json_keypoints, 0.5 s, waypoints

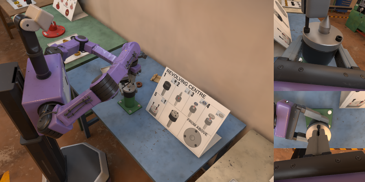R 482 37 1003, -1 0 -100, 57 -82 -1, 4. L 462 30 926, 1 -98 -19, -100 -1 1, 74. Base. Camera 282 -899 1883, 17 68 -71, 97 -25 -1
{"right": {"points": [483.2, 36.6, 1123.3, 475.5, 47.1, 1003.3, 489.4, 27.2, 1003.2]}, "left": {"points": [461.1, 148.1, 948.5, 415.1, 29.8, 926.4, 508.7, 30.7, 925.4]}, "base": [0.0, 0.0, 0.000]}

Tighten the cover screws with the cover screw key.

{"right": {"points": [472.3, 51.2, 1139.4, 465.3, 58.3, 1019.4, 480.0, 44.7, 1019.4]}, "left": {"points": [460.5, 147.9, 948.9, 420.8, 29.6, 926.0, 503.5, 30.8, 925.5]}}
